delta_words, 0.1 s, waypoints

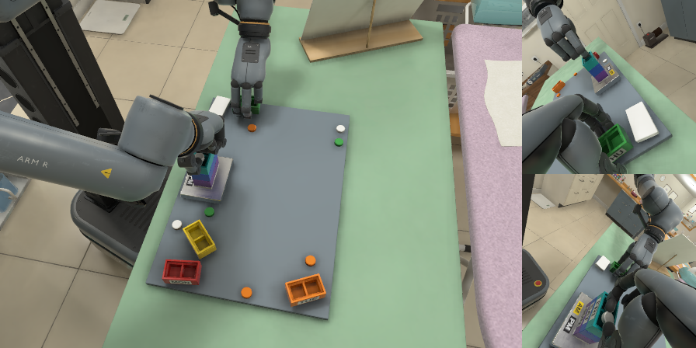R -119 576 418, 3 100 -4, 28 3 96, 4, tips 17 31 107, 25 59 109, 6 44 67, -13 41 60. L -49 640 620, 0 100 0, 13 0 99, 49, tips 17 -14 123, 27 -79 125, 6 -80 124, -13 -40 66. Base. Camera 674, -2 83 55, 100 2 0

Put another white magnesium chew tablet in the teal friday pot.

R right 0 close 2t500501500i500499500m500500500r500500500 L up 1 close 10t500494500i500505500m500505500r500500500 B500500500
